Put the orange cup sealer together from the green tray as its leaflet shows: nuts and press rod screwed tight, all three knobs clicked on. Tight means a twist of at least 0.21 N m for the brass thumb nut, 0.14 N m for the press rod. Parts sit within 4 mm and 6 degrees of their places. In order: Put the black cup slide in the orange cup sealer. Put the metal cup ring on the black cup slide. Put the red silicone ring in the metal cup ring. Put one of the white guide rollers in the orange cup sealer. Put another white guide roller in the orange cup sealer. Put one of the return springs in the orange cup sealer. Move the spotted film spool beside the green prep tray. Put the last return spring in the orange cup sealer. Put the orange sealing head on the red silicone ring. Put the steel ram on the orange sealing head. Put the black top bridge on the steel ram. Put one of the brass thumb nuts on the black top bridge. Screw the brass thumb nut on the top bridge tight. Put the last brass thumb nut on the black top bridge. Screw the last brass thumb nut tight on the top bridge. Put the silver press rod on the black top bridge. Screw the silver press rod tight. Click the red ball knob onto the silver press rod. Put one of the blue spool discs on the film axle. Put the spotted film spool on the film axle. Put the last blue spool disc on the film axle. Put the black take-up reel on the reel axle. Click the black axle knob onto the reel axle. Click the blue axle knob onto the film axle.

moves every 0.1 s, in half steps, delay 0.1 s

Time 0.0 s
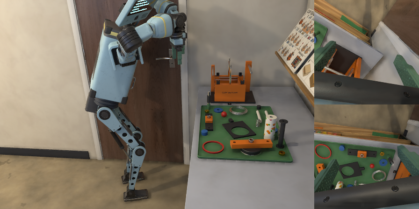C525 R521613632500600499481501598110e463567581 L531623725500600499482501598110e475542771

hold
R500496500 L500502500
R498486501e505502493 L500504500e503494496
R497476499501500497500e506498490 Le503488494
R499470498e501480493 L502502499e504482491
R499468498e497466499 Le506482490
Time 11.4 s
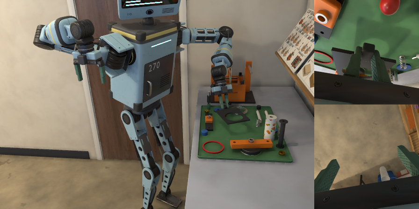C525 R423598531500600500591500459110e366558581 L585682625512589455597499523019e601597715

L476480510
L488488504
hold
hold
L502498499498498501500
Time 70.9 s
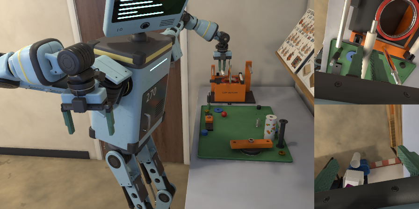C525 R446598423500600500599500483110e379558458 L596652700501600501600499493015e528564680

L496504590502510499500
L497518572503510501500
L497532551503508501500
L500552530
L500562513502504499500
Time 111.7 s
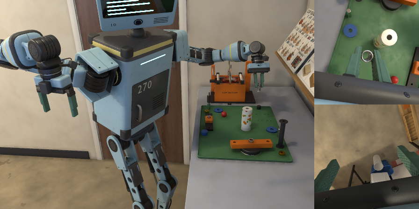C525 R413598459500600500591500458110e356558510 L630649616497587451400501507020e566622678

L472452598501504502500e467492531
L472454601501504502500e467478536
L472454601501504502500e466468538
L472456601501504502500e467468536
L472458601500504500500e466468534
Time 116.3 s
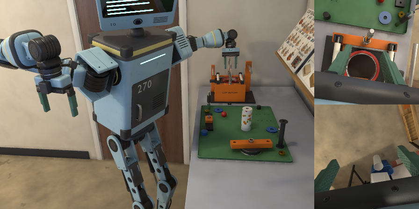C525 R413598459500600500591500458110e356558509 L611647700494588453403505524054e543606698

L499440455508520489500e488492507
L497464425508520489500e480502508
L494490406509520491500e480512506
L493512397508522489500e484516504
L494538399508524489500e488516502
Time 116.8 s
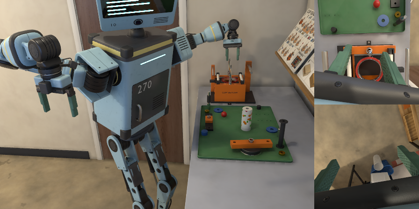C525 R413598459500600500591500458110e356558510 L611633687495592462410512542054e540605700

L495554405509524491500
L495566412507524492500e502524495
L495570417507522492500e507526492
L497570425507518492500
L496566437504516495500e508516494
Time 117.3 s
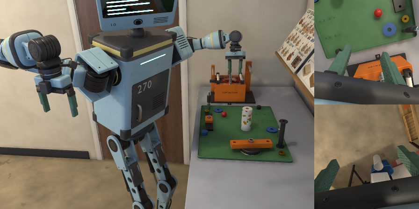C525 R413598459500600500591500458110e356558510 L609648662496596471422515561054e539610699

L496548454501510497500e510522493
L499532471501504497500e504518495
L500514487
L498506496
hold
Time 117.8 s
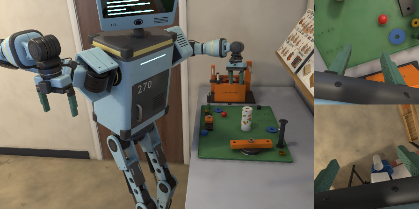C525 R413598459500600500591500458110e356558510 L609659651496597475428515568054e541613698

hold
B501498497
B505492487
B510484473
B514476460
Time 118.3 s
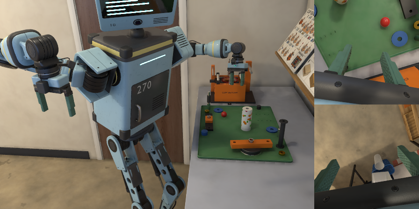C525 R409598459500600499590500456110e355558510 L610660646496596474430516569054e542613695

B517471453
B518469450
B517470452
B515475458
B511481468
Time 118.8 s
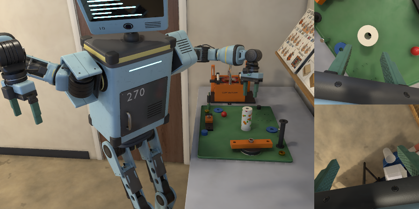C525 R386598452500600500580500441110e341558513 L616659601491597476443515581054e558613663

B507489482
hold
hold
hold
hold
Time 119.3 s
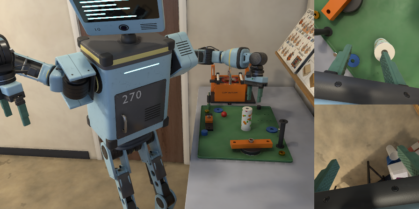C525 R380598452500600500578500437110e337558515 L617659590490597476447515583054e562613651

hold
hold
hold
hold
L496506484500502500500
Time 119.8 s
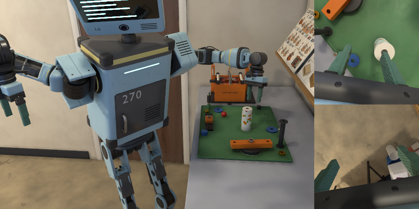C525 R380598452500600500578500437110e337558515 L617659589490597476447515583054e562613651

L490514464502506499500
L484522443505514493500
L478528428508524489500
L476530420511530490500
L479532421511534490500
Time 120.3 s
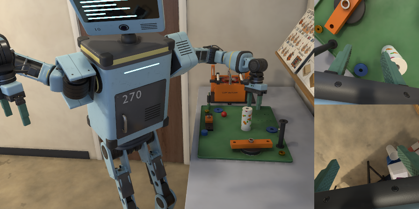C525 R379598452500600500578500437110e337558515 L613665576493598482460514590054e568611648

L477532422511534490500
L476532424511534490500
L478538428511534492500
L481546433512534493500
L485558447511528494500
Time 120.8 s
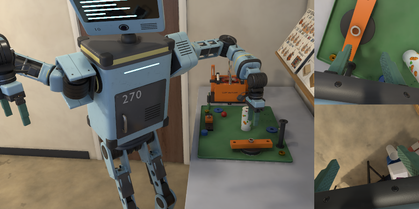C525 R379598452500600500578500437110e337558515 L606676553498600497495503600054e590590623

L488566461507520496500
L494556480e524476422
L499538494500504500500e513482455
L502518499e505492479
Le501498497
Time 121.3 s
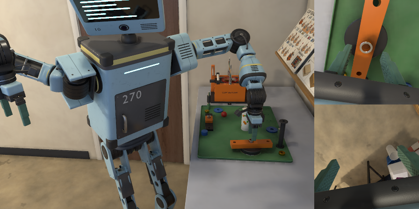C525 R380598452500600500578500437110e337558515 L604689547500600500505500600054e596583606

L500498500
hold
hold
hold
L499514498499500498500
L498530496e506498472
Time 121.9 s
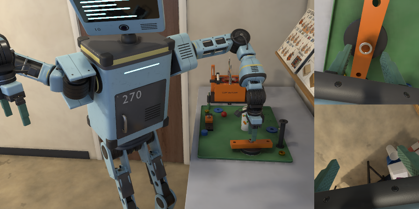C525 R379598452500600500578500437110e337558515 L604689547500600500505500600054e596583605

L499542498e508496455
L499544498e508496451
L498538501e507500458
L500524500e504502473
L500512500e501500486
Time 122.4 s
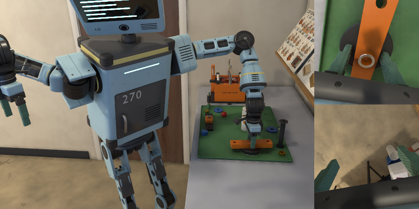C525 R380598452500600500578500437110e337558515 L604700547500600500505500600054e598584593

hold
hold
L502500499500500500474
hold
hold
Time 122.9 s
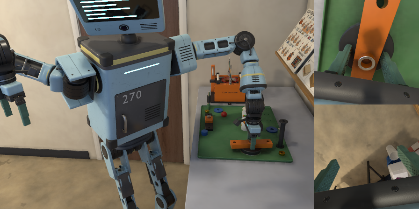C525 R379598452500600500578500437110e337558515 L604701547500600500505500600047e598583592

hold
hold
hold
L500482500
L500460500
L501428497499502498500
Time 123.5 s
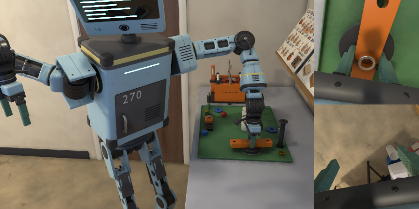C525 R380598452500600500578500437110e337558515 L604698547500600500505500600040e598583593

L499402503500506500500
L506396511500516500500
L510406519500526500500
L512424527500530500500
L514436531500530500500e476530578
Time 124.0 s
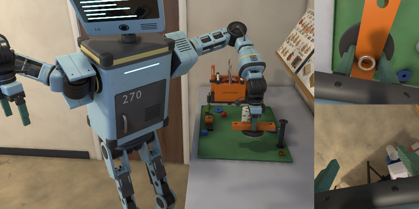C525 R380598452500600500578500437110e337558515 L606674550501600499519500598040e593575611

L516448530500528500500e477550573
L513462525500522500500e483546554
Re500502500 L511472521500516500500e486518530
L510474519500516500500e488478511
L510472519500516500500e488450504
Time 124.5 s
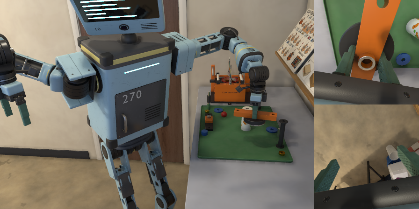C525 R380598452500600500578500437110e337558515 L609664558501600499539500592040e587584627

L512468527500516500500e486440503
L520464546503524501500e479432507
L532450560500534500500e468422512
L535448567499536498500
L533456571499536498500
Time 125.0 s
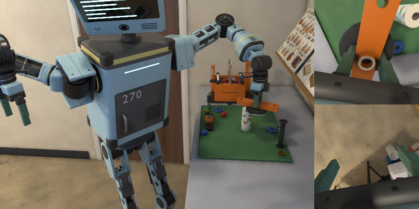C525 R380598452500600500578500437110e337558515 L616654571501600499563500578040e580564631

L535460570502538499500
L536462569502536499500
L534466568500532500500
L531468563500526500500
L523476549502514499500
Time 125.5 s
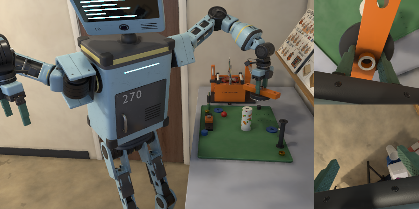C525 R380598452500600500578500437110e337558515 L625645588501600499583500556040e573559636

L514484531502506499500
hold
L501492502
hold
hold
B498501502
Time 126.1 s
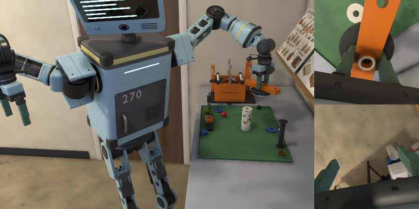C525 R380598452500600500578500437110e337558515 L628643594501600500585499552040e571558638

L500496500 B489504514
B475509531
B462513548
B454515557
B452515558
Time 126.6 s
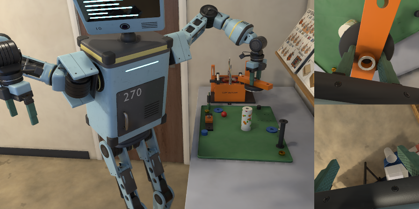C525 R387598455500600500584500446110e338558513 L619643624501600500579499561040e554558666

B458513551
L498494492500500500500 B470510538
L502494490 B486505519
hold
hold
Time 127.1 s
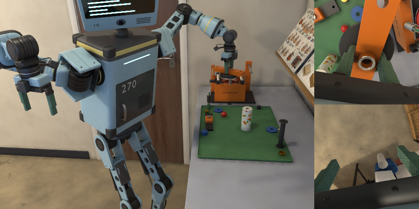C525 R394598464500600499591499458110e338558513 L600643663502600499570500572040e535558690

hold
hold
hold
hold
hold
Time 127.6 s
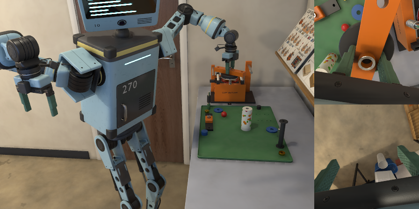C525 R395598462500600500591500458110e338558513 L601643661501600499570500571040e536558689

hold
hold
L502484512500502500500
L504472525500506500500
L509456543500514500500
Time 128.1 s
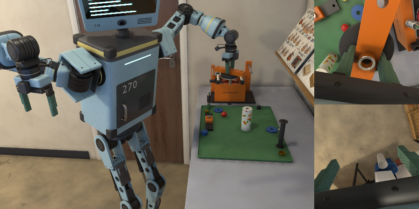C525 R395598462500600500591500458110e338558513 L602642663501600499571500571040e534557690

L513448554500524500500
L514444561500532500500
L516446564502536499500
L516448564501536497500
L514452565500534500500
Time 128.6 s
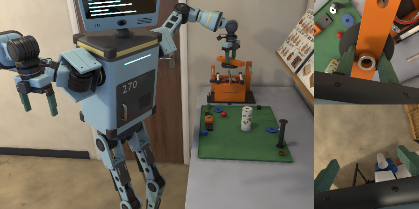C525 R395598462500600500591500458110e338558513 L605630677501600499585499552040e531557692

L516456569500534500500
L517460570502536499500
L518466572502536499500
L518472572500536500500
L516482569499534498500
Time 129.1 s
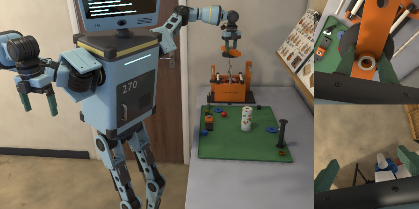C525 R395598462500600500591500458110e338558513 L609620696501600499598499521040e532561693

L514496561502530499500
L511524546502530499500
L508550532502530499500e513526500
L505568518502524499500e508524503
L501570506500516500500e506522503
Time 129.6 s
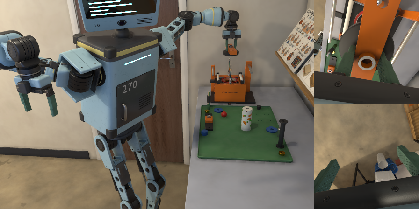C525 R395598462500600500591500458110e338558513 L613624711501600499600499490040e537569693

L498554501500508500500
L497534499
L497512499
hold
hold
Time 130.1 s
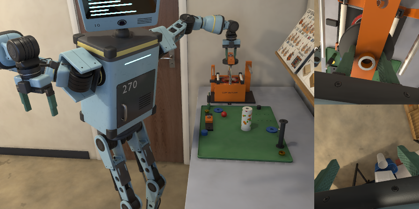C525 R395598462500600500591500458110e338558513 L613638712501600500598499483040e538573693

hold
hold
hold
L499494498
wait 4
L498496501
L498498501501502497500
L500502500
L500504500500500500500
L500504500
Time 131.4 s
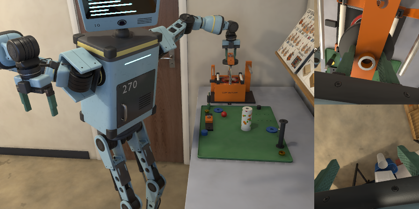C525 R395598462500600500591500458110e338558513 L613639712502600500598498482040e538573694

L499504498
L499504498
L499504498
L500504500
L499506498
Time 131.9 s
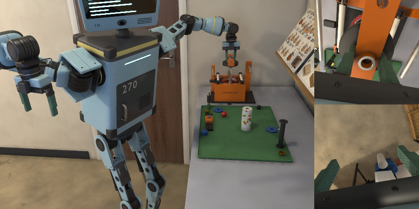C525 R395598462500600500591500458110e338558513 L613641712502600500598498482040e539574693

L497506499
L497504499
L498502501
L500504500
L500504500
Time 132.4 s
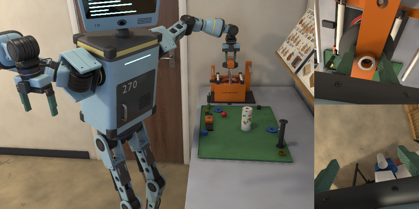C525 R395598462500600500591500458110e338558513 L613644712502600500598498482040e539575694

L499504498
L497504499
L497502499
L497502499
hold
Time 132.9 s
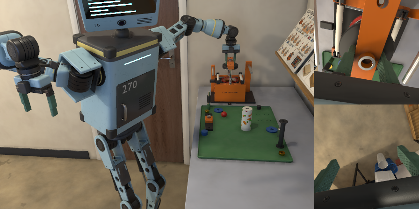C525 R395598462500600500591500458110e338558513 L613646712502600501598498482040e539575693

hold
L499506498
L499514498
L500532500
L500548500
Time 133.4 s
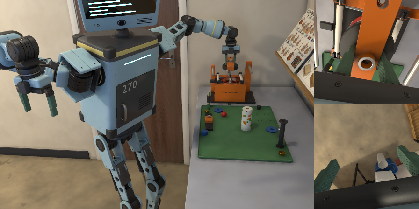C525 R395598462500600500591500458110e338558513 L613649712502600501598498483040e540577693

L500550500
L500542500
L500530500
L500516500
L500506500
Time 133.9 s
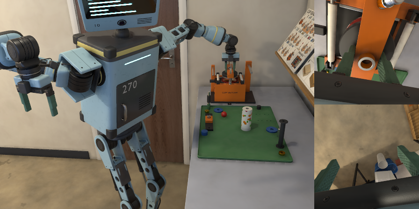C525 R395598462500600500591500458110e338558513 L613661712502600500598498483040e542581693

hold
hold
hold
L500500500502500499510
L498496501500500500500
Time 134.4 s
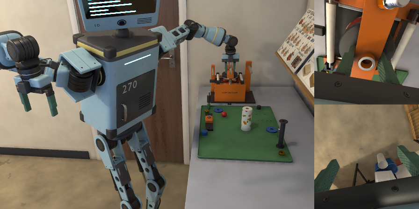C525 R395598462500600500591500458110e338558513 L613662712502600498598498482040e543582692

L498480501
L498462501
L500446500502502499500
L501430497501504497480
L503416480500512496500
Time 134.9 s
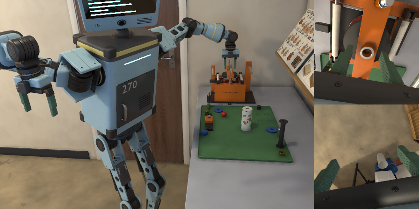C525 R395598462500600500591500458110e338558513 L613650711503600498598497481045e539577694

L506412461500520496500
L512430433499526494500
L516454410500530491500
L518478398500530491500
L518490393501530493500e508494494
